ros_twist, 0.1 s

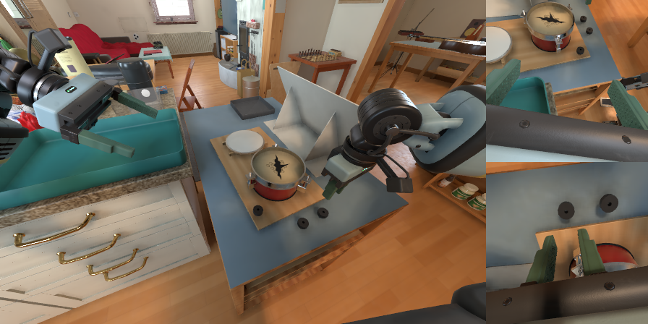R 436 -268 115, 3 1 -100, -36 93 0, 28. L 527 156 275, -6 -83 -56, -99 13 -10, 110. Base. Head -7 44. Camera 221 -11 454, 72 -9 -69, -13 -99 0

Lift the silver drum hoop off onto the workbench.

right_twist: {linear: {x: 0.074, y: 0.009, z: 0.043}, angular: {x: 0.37, y: -0.47, z: -1.89}}
right_gripper: {position: 0.027}
left_twist: {linear: {x: 0.000, y: 0.000, z: 0.000}, angular: {x: 0.00, y: 0.00, z: 0.00}}
left_gripper: {position: 0.110}
cmd_vel: {linear: {x: 0.000, y: 0.000}, angular: {z: 0.00}}
head: {pan: 0.00, tilt: 0.00}
